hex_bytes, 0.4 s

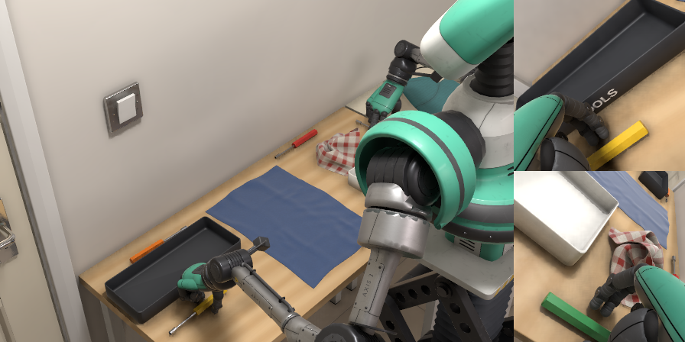R 319 1208 1689, 0 100 0, -68 0 -73, 35, tips 15 22 124, 24 72 125, 6 72 125, -10 40 66, -21 39 60. L -140 1213 1085, 0 100 0, 71 1 -70, 35, tips 15 -22 124, 24 -72 125, 6 -72 125, -10 -40 66, -21 -39 59. Base. Camera 1227, -2 62 78, 100 3 0

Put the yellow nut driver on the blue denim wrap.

8057FC815800800800A4A800800800800800800800800800800800800800800800800800800800800800A43800800800800800800800800800800800800800800800800800800
